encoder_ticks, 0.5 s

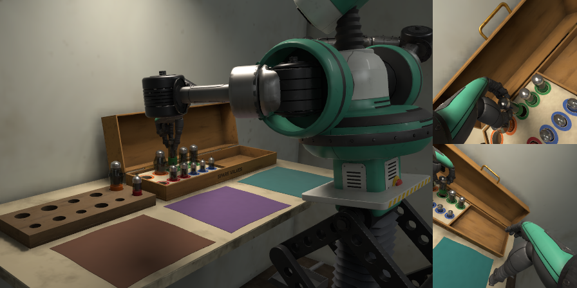R joints 12 111 6 127 87 -57 45, 459 -305 1039, 0 0 -100, 100 0 0, 96, tips 15 -12 123, 21 106 124, 4 106 125, -13 107 122, -28 104 102. L joints 92 25 -87 81 56 -64 51, 634 25 907, 0 1 -100, -98 21 0, 22, tips 15 -29 124, 24 -66 125, 6 -65 125, -10 -43 56, -22 -42 51. Torso joints 226. Base. Camera -399 932 1209, 66 -72 -21, -73 -68 2
2184,3309,2118,3492,3039,1403,2562,96,15,-12,123,21,106,124,4,106,125,-13,107,122,-28,104,102,3092,2329,1054,2972,2682,1323,2630,22,15,-29,124,24,-66,125,6,-65,125,-10,-43,56,-22,-42,51,226,0,0,2048

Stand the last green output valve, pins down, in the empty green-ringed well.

2184,3310,2118,3493,3040,1403,2562,96,15,-12,123,21,106,124,4,106,125,-13,107,122,-28,104,102,3084,2341,1047,2999,2645,1332,2659,7,16,-43,120,23,-59,123,6,-59,123,-10,-44,55,-21,-41,51,226,0,0,2048
